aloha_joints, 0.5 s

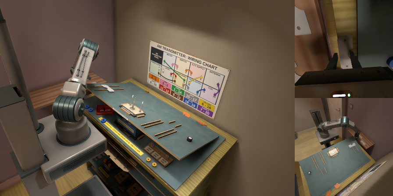R joints -41 61 30 89 -42 41 90, 332 499 831, 0 0 -100, 1 -100 0, 37. Torso joints 594. Base. Camera -189 -739 1700, 59 58 -56, 73 -68 7
[-0.720, 1.070, 0.530, 1.552, -0.733, 0.721, 1.571, 0.34, 0.594, 0.000, 0.000, 0.000]

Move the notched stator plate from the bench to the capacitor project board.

[-0.725, 1.078, 0.523, 1.550, -0.736, 0.714, 1.575, 0.34, 0.594, 0.000, 0.000, 0.000]
